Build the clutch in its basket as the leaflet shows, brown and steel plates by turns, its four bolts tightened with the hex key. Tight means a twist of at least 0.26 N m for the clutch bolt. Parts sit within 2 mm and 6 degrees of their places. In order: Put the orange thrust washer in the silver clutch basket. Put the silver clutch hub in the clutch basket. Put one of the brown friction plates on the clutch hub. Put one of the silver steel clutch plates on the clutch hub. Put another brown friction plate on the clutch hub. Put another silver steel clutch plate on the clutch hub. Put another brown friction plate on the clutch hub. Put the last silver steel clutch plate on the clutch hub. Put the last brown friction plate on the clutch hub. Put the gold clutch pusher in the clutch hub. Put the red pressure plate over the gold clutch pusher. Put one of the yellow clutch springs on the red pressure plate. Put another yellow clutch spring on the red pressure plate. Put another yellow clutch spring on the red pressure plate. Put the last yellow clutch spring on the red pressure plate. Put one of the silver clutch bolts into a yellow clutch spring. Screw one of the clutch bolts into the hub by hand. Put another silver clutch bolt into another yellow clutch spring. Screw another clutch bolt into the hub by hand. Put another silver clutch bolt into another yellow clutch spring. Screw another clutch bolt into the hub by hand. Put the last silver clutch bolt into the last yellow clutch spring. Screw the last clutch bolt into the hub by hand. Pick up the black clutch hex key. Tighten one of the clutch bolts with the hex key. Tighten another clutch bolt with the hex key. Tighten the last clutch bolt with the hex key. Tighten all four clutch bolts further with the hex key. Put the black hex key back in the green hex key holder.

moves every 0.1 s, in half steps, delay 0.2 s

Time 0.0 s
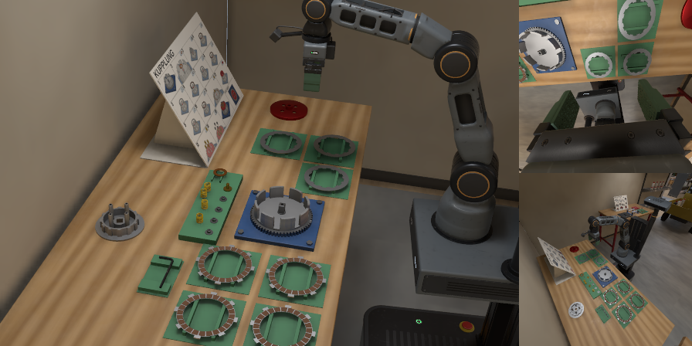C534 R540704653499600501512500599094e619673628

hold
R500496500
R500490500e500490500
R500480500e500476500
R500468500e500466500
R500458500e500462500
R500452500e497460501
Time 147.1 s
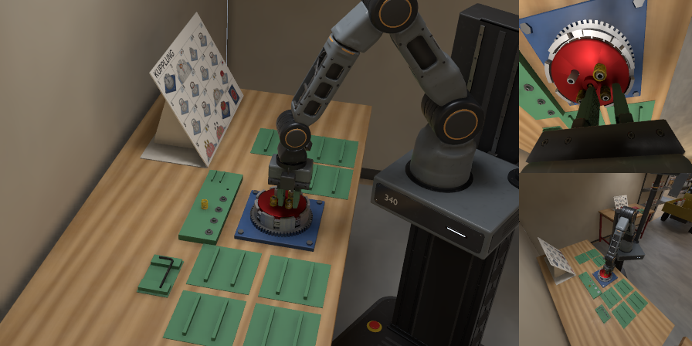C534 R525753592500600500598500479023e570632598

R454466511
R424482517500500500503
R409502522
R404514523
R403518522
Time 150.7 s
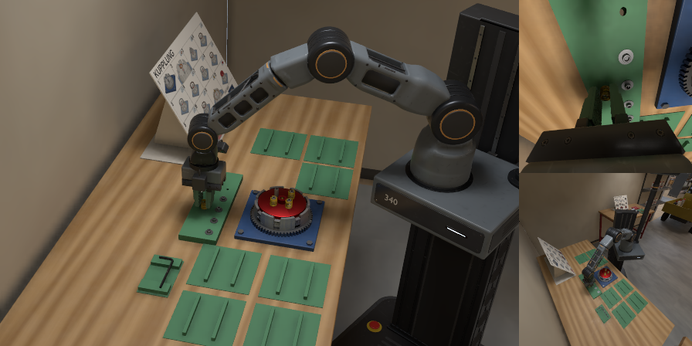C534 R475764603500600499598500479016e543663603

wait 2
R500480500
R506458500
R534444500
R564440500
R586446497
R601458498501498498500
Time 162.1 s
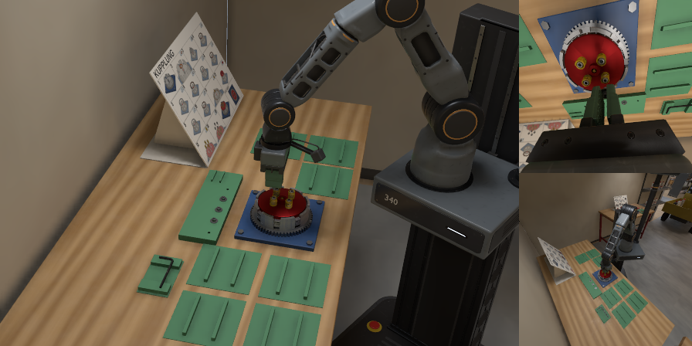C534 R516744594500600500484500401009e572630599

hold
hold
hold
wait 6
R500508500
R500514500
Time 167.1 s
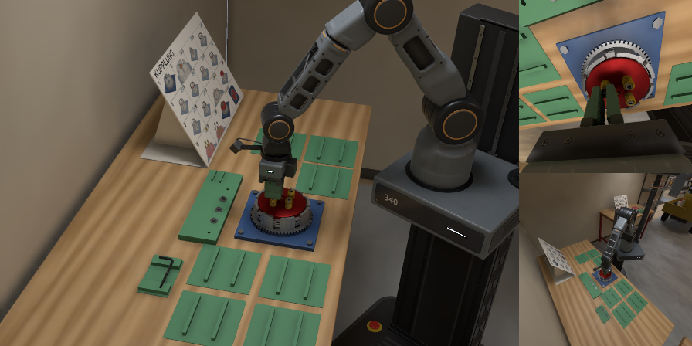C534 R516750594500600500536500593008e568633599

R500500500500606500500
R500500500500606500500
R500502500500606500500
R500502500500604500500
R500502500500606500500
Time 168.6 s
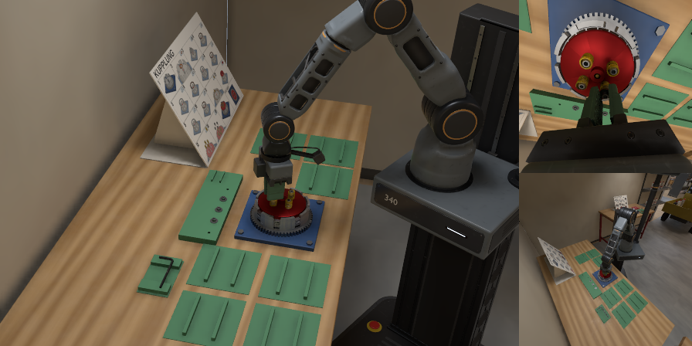C534 R516750594500600500528500404014e568633599

R500498500500434500500
R500500500498410499500
R500500500498398499500
R500500500500394500500
R500498500500394500500
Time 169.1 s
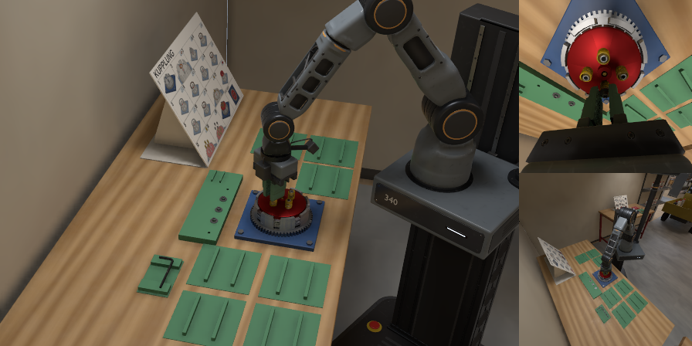C534 R516750594500600500580500440014e568633599

R500500500500394500500
R499500502498392499500
R500500500498392499500
R500500500497394501500
R500500500499392502500
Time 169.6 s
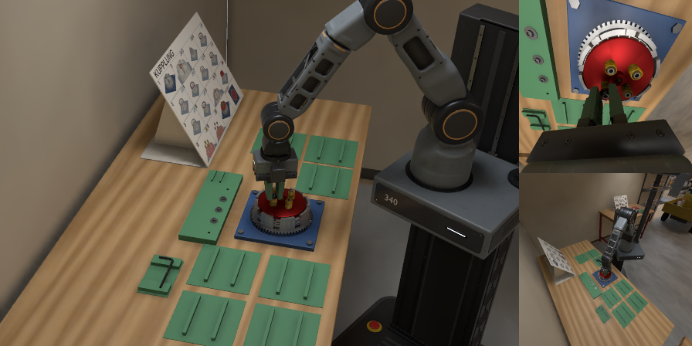C534 R516750594500600500596500527014e568633599

R500500500500392500500
R500500500500394500500
R500500500500394500500
R500500500500392500500
R500500500498392499500
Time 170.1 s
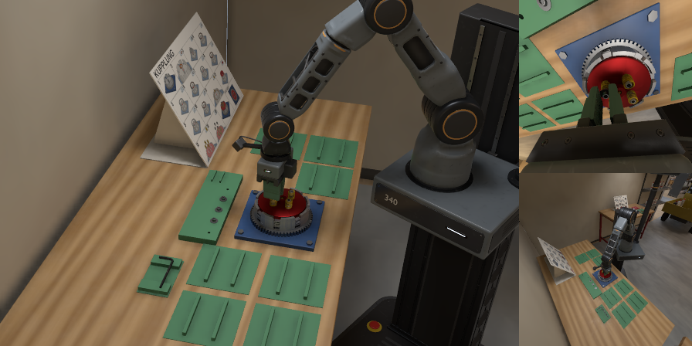C534 R516750594500600500528500596014e568633599

R500500500498394499500
R500500500500394500500
R500500500500392500500
R500500500500392500500
R500500500499394502500
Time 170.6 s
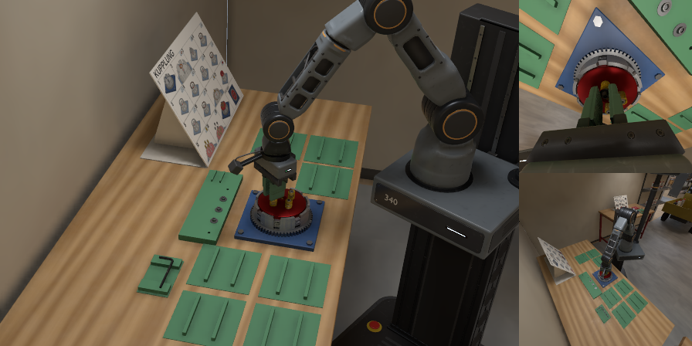C534 R516750594500600500433500574014e568633599

R501500498497394501500
R500500500498392499500
R499500502500392500500
R500500500500392500500
R501498498500394500500
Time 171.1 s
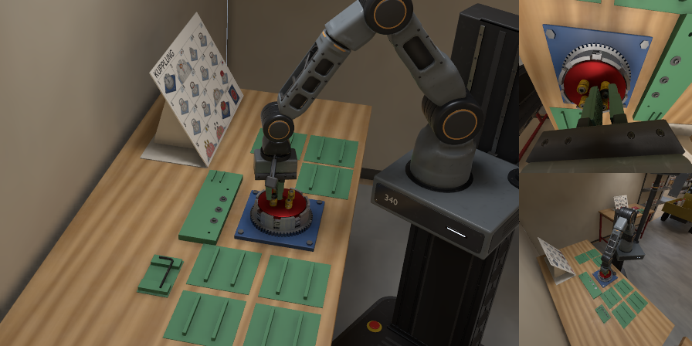C534 R516750594500600500404500472014e568633599

R500500500500394500500
R500500500497394501500
R500500500497404501500
R500500500500420500500
R500502500500452500500
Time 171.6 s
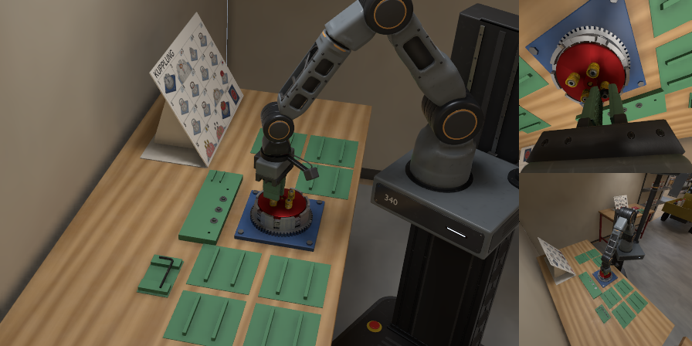C534 R516750594500600499470499405014e568633599

hold
hold
R500500500500502500494
hold
hold
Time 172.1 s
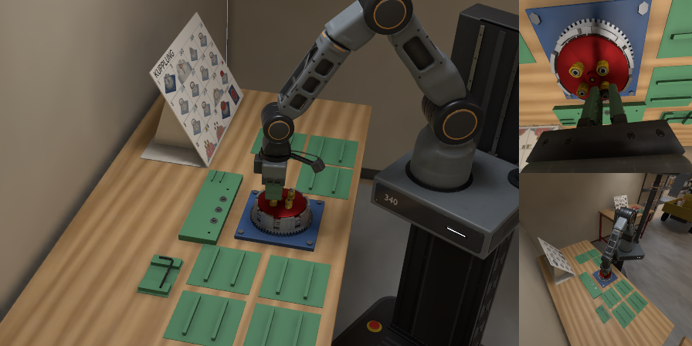C534 R516750594500600500490500400014e568633599

hold
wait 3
R500500500500500500497
hold
hold
R500500500502534501500
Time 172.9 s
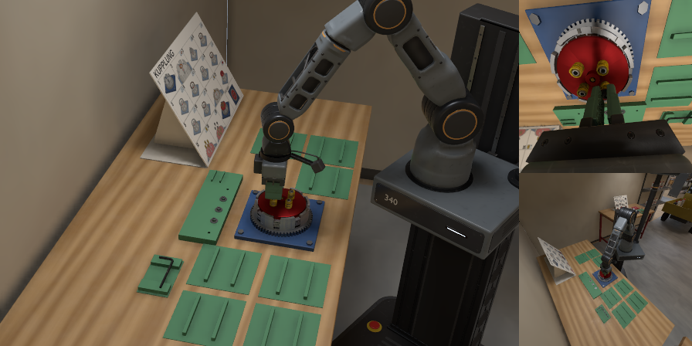C534 R516750594500600499490499401009e568633599

R500500500502568501500
R500500500500590500500
R500500500500602500500
R500500500501606498500
R500500500501608498500
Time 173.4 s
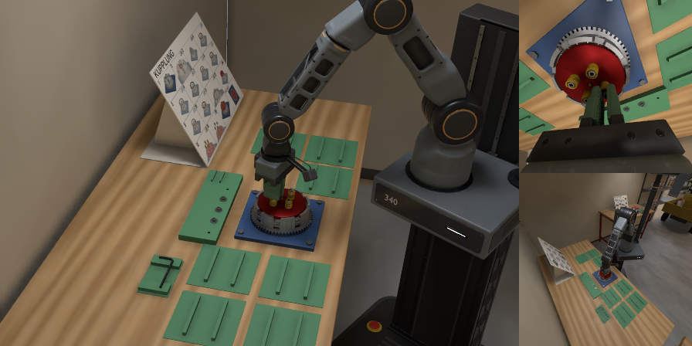C534 R516750594500600500441499419009e568633599

R500500500500608500500
R500500500502608501500
R500500500503608499500
R500500500501606498500
R500500500500606500500
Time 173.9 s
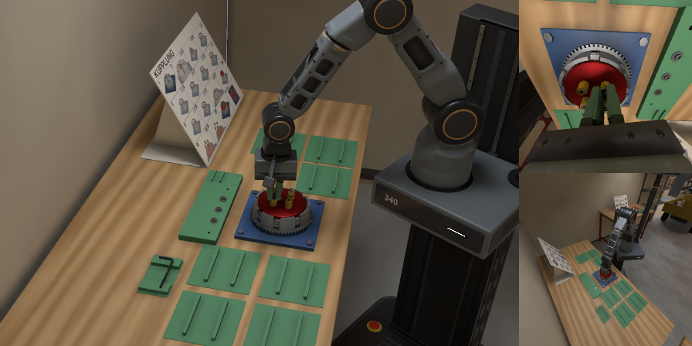C534 R517750594500600500402500518009e568633599

R500500500500608500500
R498500499500608500500
R498500499500608500500
R498500499500606500500
R500500500500606500500
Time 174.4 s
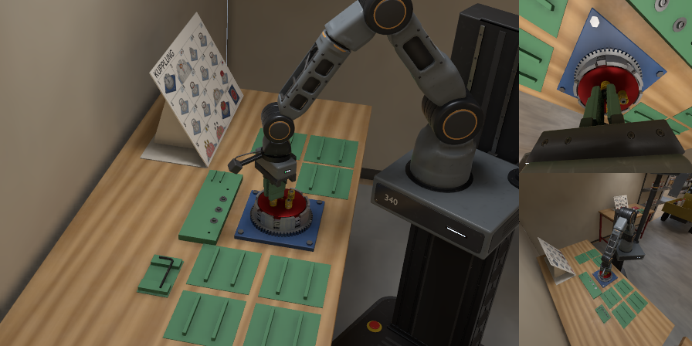C534 R517750594500600500455500589009e568633599

R500500500500608500500
R500500500500608500500
R500500500501608498500
R500500500501608498500
R500500500502606501500
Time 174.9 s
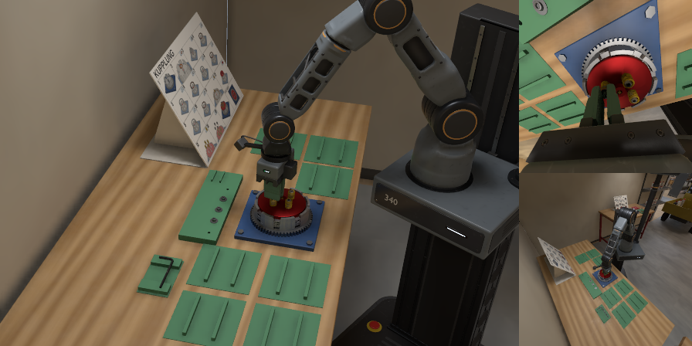C534 R517750594500600500561500580009e568633599

R500500500502606501500
R500500500500608500500
R500500500500608500500
R500500500500608500500
R500500500501608498500
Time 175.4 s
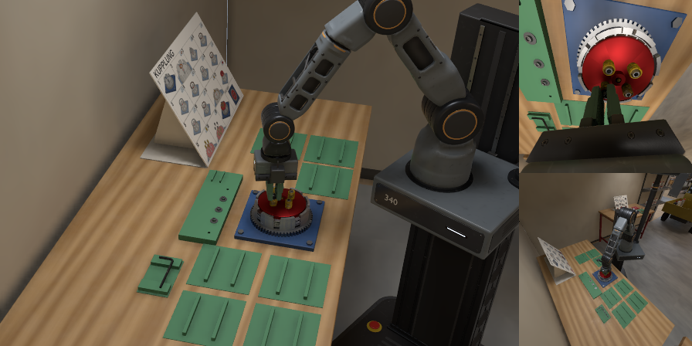C534 R516750594500600500600500500009e568633599

R500500500501606498500
R500500500502604501500
R500500500502596501500
R500500500500580500505
R500500500500548500500
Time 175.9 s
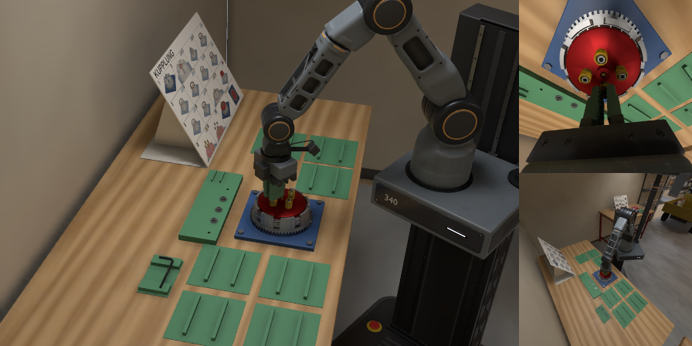C534 R516750594500600500555500416009e568633599

hold
R500500500500502500500
R500500500500494500500
R500498500500466500500
R500498500500434500500
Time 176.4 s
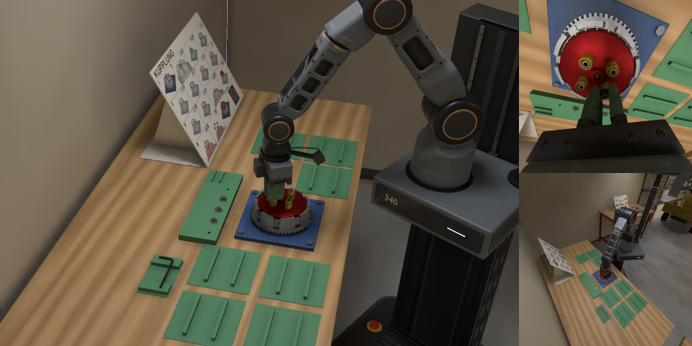C534 R516750594500600500529500404014e568633599

R500498500500410500500
R500500500500398500500
R500500500498394499500
R500500500498394499500
R500500500500394500500
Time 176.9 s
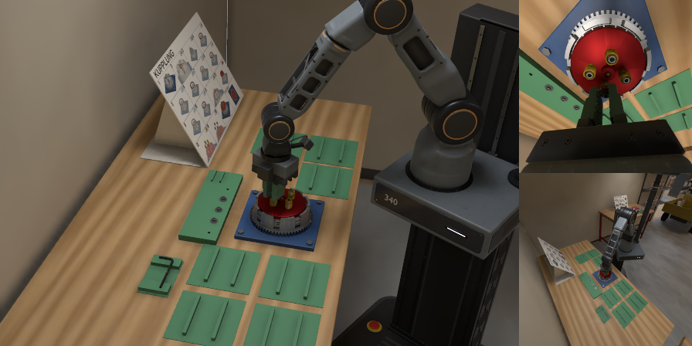C534 R517750594500600500590500457014e568633599

R500500500500392500500
R500500500498392499500
R500500500498392499500
R500500500499394502500
R500500500499394502500
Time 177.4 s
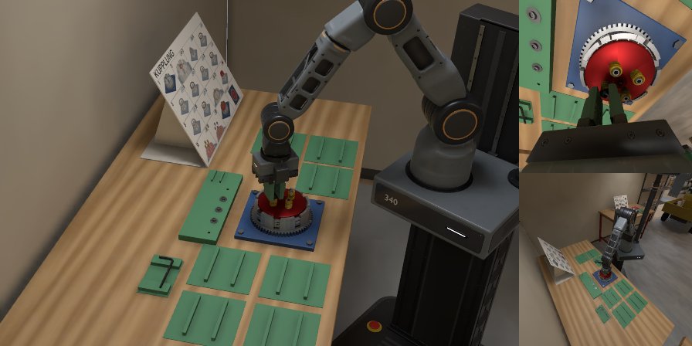C534 R516750594500600500584500554014e568633599

R500500500498392499500
R500500500498392499500
R500500500500394500500
R500500500500394500500
R500500500500392500500
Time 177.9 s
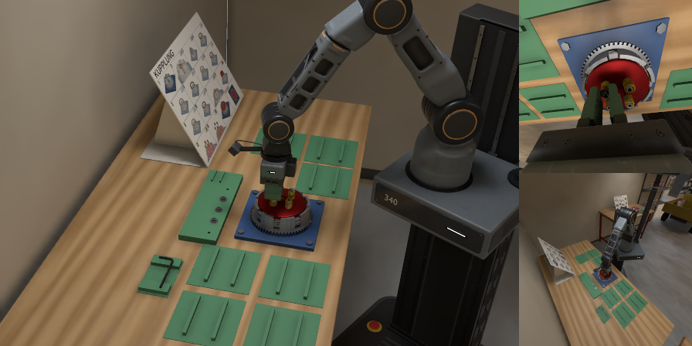C534 R516750594500600499509501600014e568633599

R500500500500392500500
R500500500500392500500
R500500500498394499500
R500500500498394499500
R500500500499394502500
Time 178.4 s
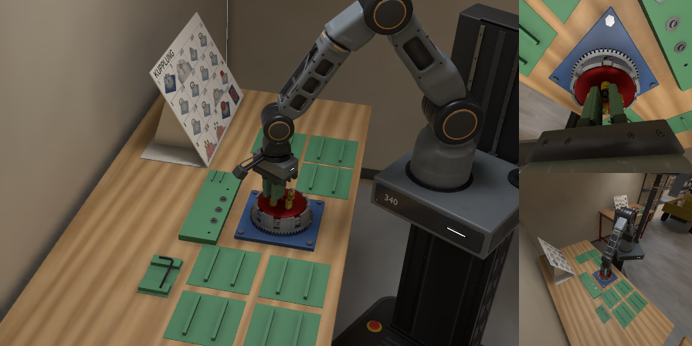C534 R517750594500600500420500560014e568633599

R500500500499392502500
R500500500500392500500
R500500500500392500500
R500500500498394499500
R500498500498394499500
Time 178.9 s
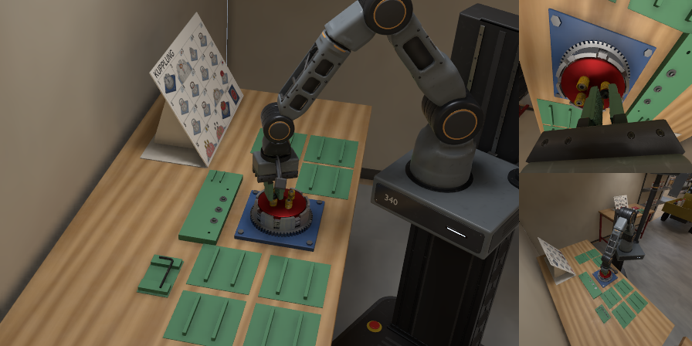C534 R516750594500600500411500454014e568633599

R500500500499394502500
R500500500499404502500
R500502500500420500500
R500502500500452500500
R500500500
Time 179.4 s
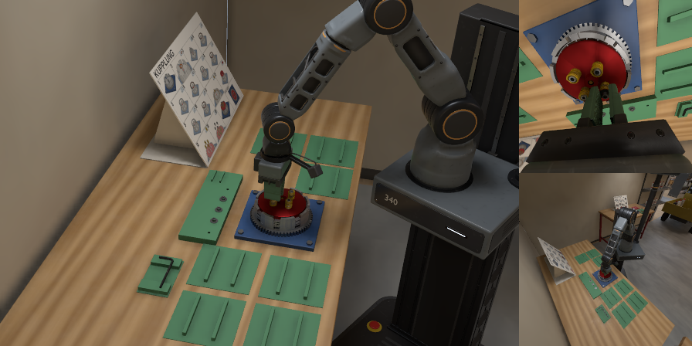C534 R516750594500600500483500402014e568633599

hold
R500500500500502500494
hold
R500500500
hold
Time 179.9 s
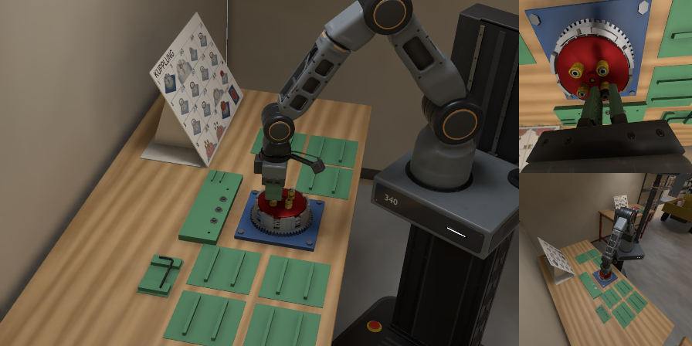C534 R516750594500600500489500401014e568633599

hold
hold
R500500500500532500497
R500500500500568500500
R500500500500592500500
R500500500501602498500
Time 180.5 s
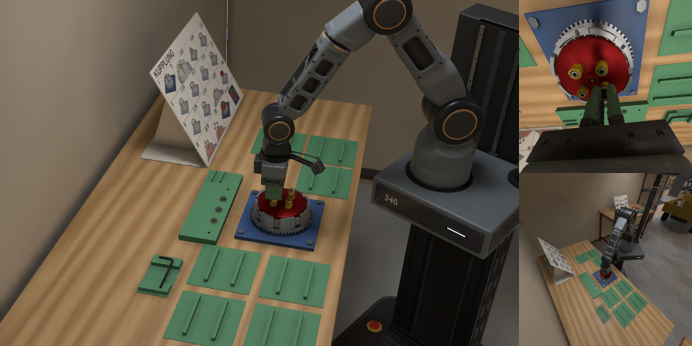C534 R516750594500600500473500404009e568633599

R500500500501606498500
R500500500502606501500
R500500500502606501500
R500500500500608500500
R500500500500608500500
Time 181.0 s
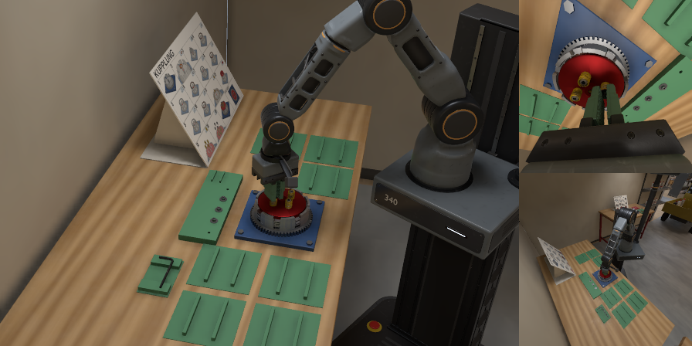C534 R516750594500600500409500459009e568633599

R500500500501606498500
R500500500501606498500
R500500500500608500500
R500500500502608501500
R500500500500608500500
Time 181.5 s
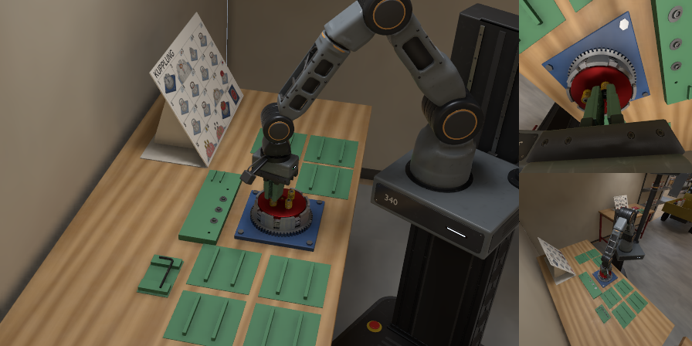C534 R517750594500600500423500564009e567633599

R500500500500606500500
R500500500501606498500
R500500500501606498500
R500500500500608500500
R500500500502608501500
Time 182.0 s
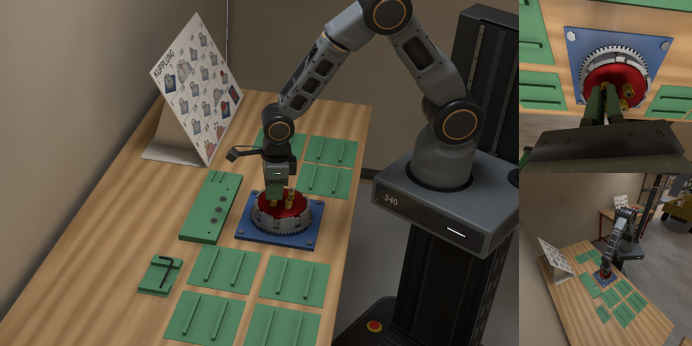C534 R517750594500600500503500600009e567633599

R500500500502606501500
R500500500500606500500
R500500500500608500500
R500500500500608500500
R500500500500606500500
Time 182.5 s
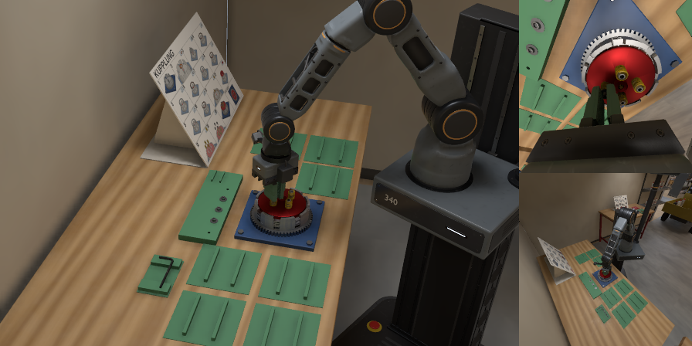C534 R517751594500600500587500550009e567633599

R500500500501606498500
R500500500501608498500
R500500500502608501500
R500500500502604501500
R500500500500596500500
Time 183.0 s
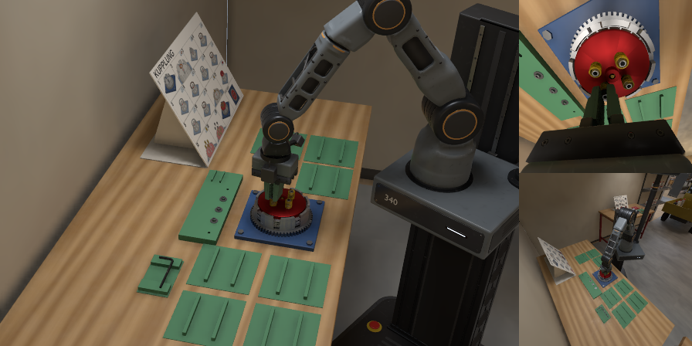C534 R516751594500600500588500452009e567633599

R500500500500580500505
R500500500500546500500
R500500500500516500500
hold
R500500500500494500500
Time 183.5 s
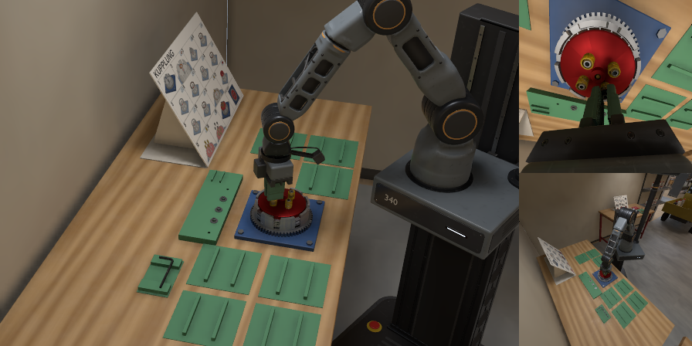C534 R516751594500600500530500405014e567633599

R500500500500466500500
R500498500500434500500
R500498500500410500500
R500500500500398500500
R500500500500394500500
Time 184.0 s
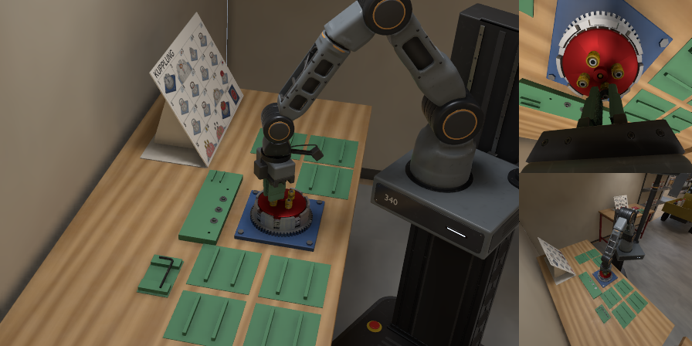C534 R516750594500600500559500419014e568633599

R500500500500394500500
R500500500498392499500
R500500500498392499500
R500500500498394499500
R500500500499394502500
